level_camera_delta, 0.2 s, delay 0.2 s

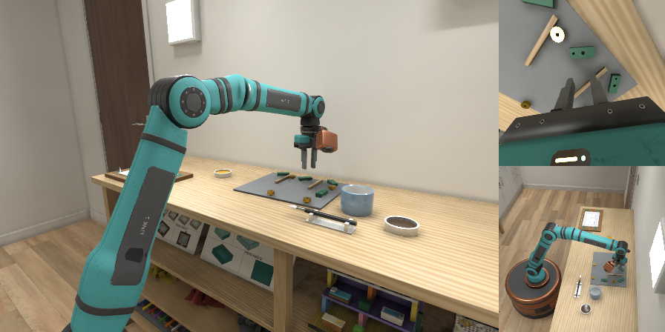R 227 260 1075, -1 100 0, 94 0 34, 29. Base. Camera 1180, 0 23 97, 100 2 0

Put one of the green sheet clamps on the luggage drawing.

R585523469500527500503 B500500500
